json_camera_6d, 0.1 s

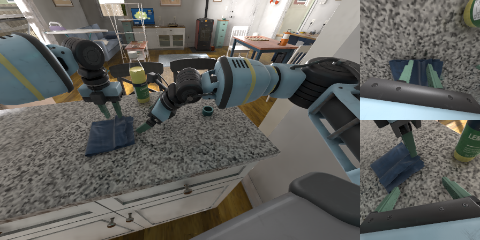R -122 -7 445, -70 40 59, 20 -68 71, 110. L -252 -21 456, -2 72 69, 100 -4 7, 34. Camera 1252, 0 -73 -69
{"right": {"position": [-0.122, -0.007, 0.445], "rotation": [-0.682, -0.615, -0.396, 0.203, -0.680, 0.705], "gripper": 0.110}, "left": {"position": [-0.252, -0.021, 0.456], "rotation": [-0.078, -0.688, 0.722, 0.997, -0.042, 0.067], "gripper": 0.034}}

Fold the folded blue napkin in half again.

{"right": {"position": [-0.122, -0.007, 0.445], "rotation": [-0.682, -0.615, -0.395, 0.203, -0.679, 0.705], "gripper": 0.110}, "left": {"position": [-0.249, -0.013, 0.461], "rotation": [-0.078, -0.690, 0.719, 0.995, -0.010, 0.098], "gripper": 0.034}}
